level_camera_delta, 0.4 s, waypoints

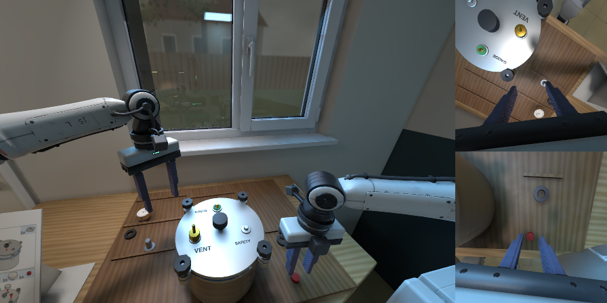R 191 453 247, 0 100 0, 100 0 8, 38. L -186 300 340, 0 100 0, -65 0 -76, 68. Base. Camera 514, 0 41 91, 100 0 0

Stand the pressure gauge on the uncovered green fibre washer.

R500500500 L447516541500446500500 B500500500
